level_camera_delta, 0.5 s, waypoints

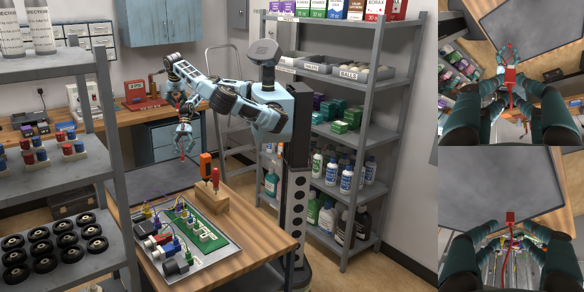R -203 747 1661, -7 80 -60, 99 -1 -13, 39, tips 18 -28 131, 19 27 131, -19 27 131, -19 -27 131. L -208 480 1600, -3 94 34, -100 0 -9, 10, tips 18 12 129, 19 -14 130, -19 -5 131, -19 4 131. Base. Camera 884, -1 40 91, 100 2 0

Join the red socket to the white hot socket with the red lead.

R499506493501501500501t500500500i500501500m500501500r500499500 L500499500500500500490t501472482i500545463m500543457r500458458 B500500500
